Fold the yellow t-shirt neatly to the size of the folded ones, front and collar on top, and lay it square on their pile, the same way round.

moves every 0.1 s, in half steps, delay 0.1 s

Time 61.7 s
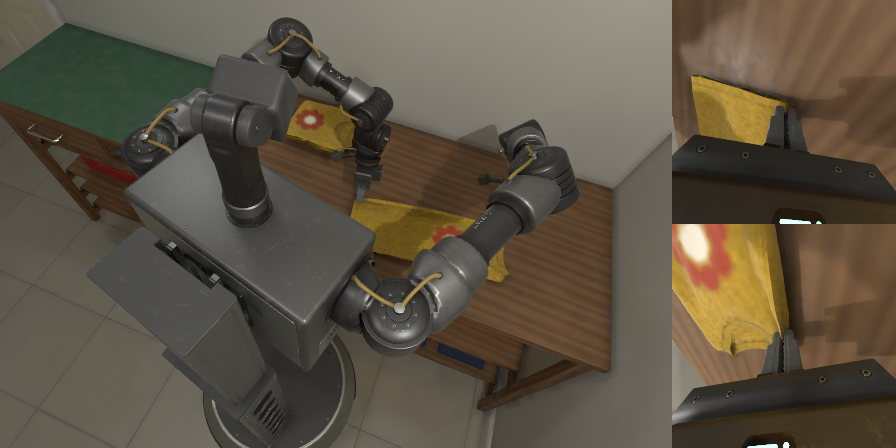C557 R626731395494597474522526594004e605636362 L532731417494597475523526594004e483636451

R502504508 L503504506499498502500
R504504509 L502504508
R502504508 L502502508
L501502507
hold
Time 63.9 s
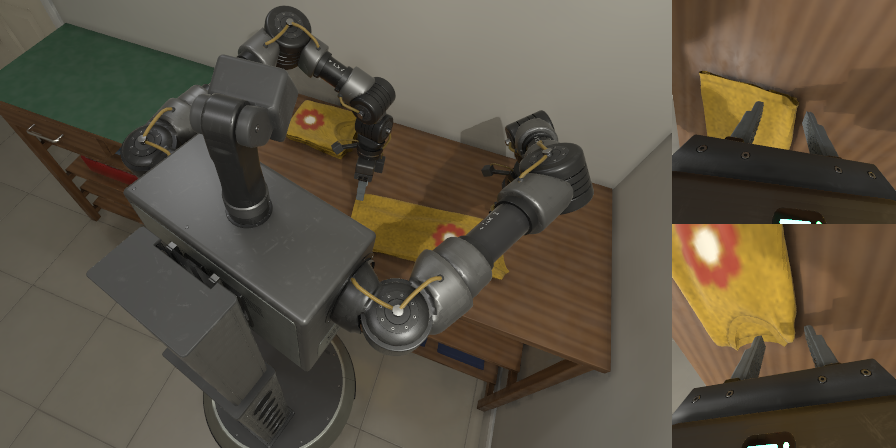C557 R627722398496598483524517596056e608628356 L533723420496598482524518595056e482627450

R486490504507528499500 L501488507504528497500
R479490504507532499503 L502490508504532497503
R472488505507534499500 L503490506504534497500
R465488505507536499500 L502488508504536497500
R460490505507536499500 L503488511504534497500
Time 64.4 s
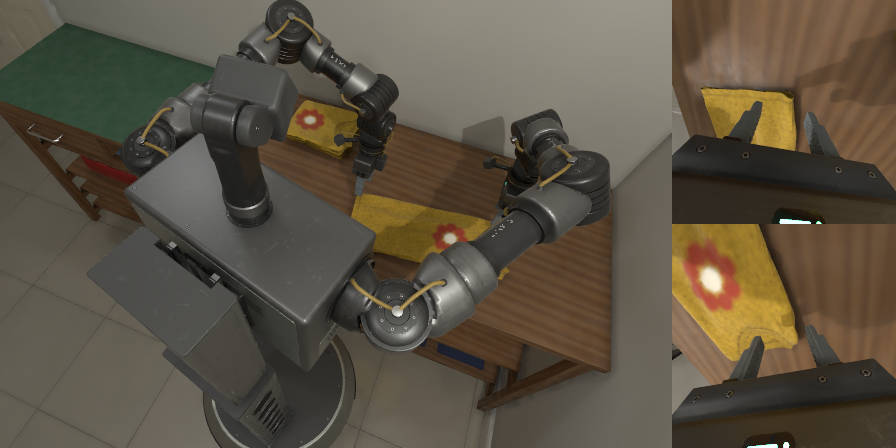C557 R623720399494599489545512588059e612628351 L534720421495599487546514588059e484624448

R456492505507534499500 L503492511504534497500
R450492504507534499500 L505492512505534496500e509476484
R447492504507534499500 L507492513505534496500
R442494504509536500500 L506494515505534496500
R440494505508536502503 L506494515504534497503
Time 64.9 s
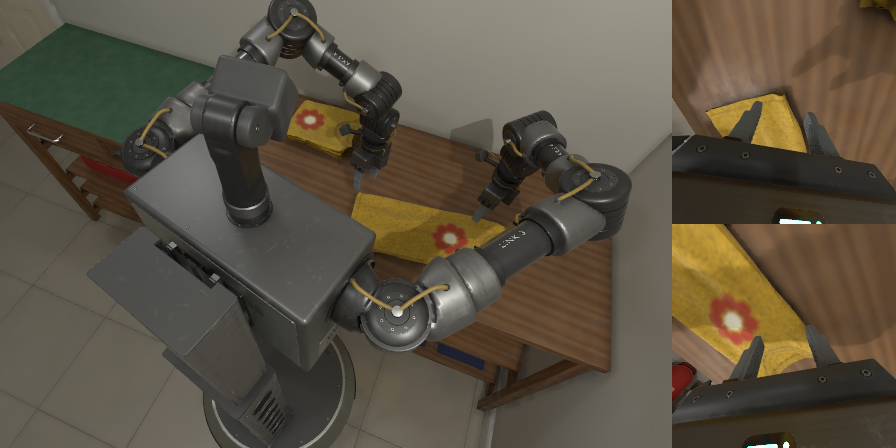C557 R612718400493600498570507572059e616628344 L535718424494600492570510571059e486619445

R437496506506536501500 L506496515504536497500
R434496507507534499500e501500498 L506496515505536496500
R431496505507534499500 L506496517505534496500
R431496505507534499500 L506496517505534496500
R429498504506536501500 L506496517505534496500
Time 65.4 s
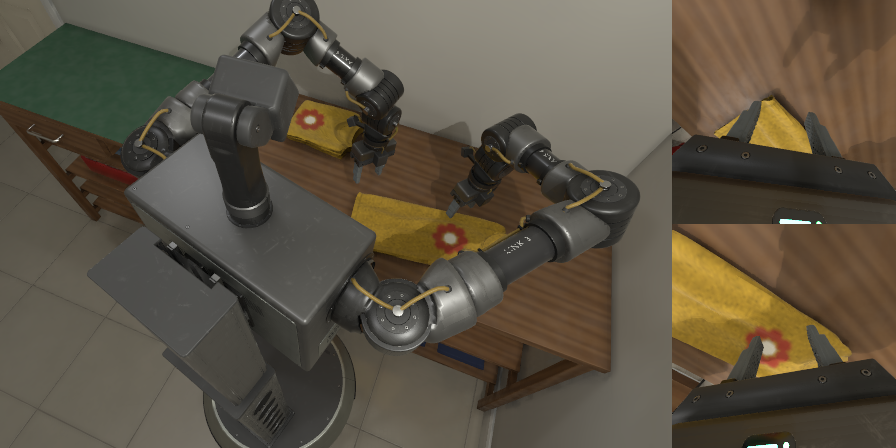C557 R596717402494600507588502548062e617629342 L536717428495600497588505547062e487615443

R432498503506536501500 L508498518504534497500
R431498505507536499500 L510498519504534497500
R431498505507534499503 L510498519505534496503
R432500503507532499500 L510500519505532496500
R433500501506528501500 L513502519504528497500
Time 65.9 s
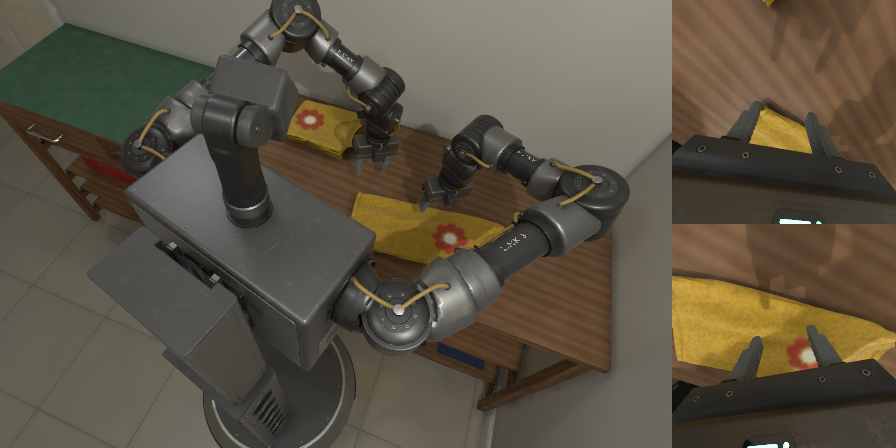C557 R577716403498599515599500517064e614630348 L539716433499600502599501516065e487613442

R436504499504518500500 L526504515503518499500
R442508497 L541508509
R447512496 L551512503
R454514497 L553514500e535534478
R460512498 L547512499e531534481
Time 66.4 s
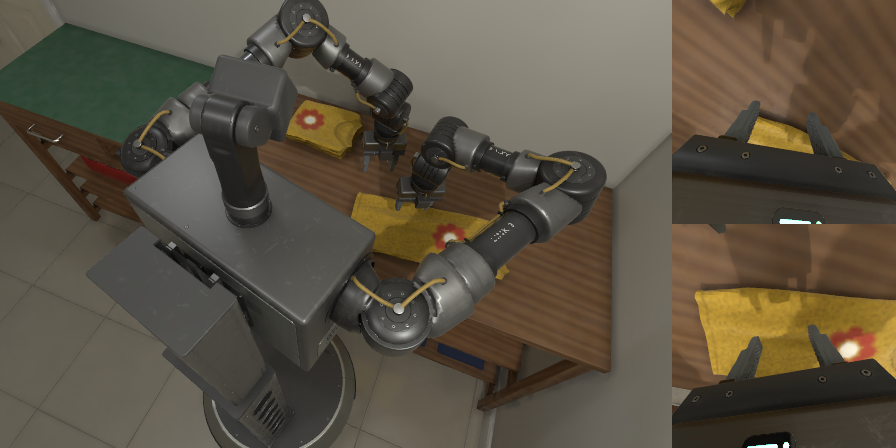C557 R564718402500598517600499506065e610632355 L546718436499600503600501506065e492616438

R469510498e483498522 L535510499e525530484
R478506499e487490515 L524506502e514524492
R487504499e490488510 L515504502e506516497
R494502499 Le502510501
R498500499 L503500499
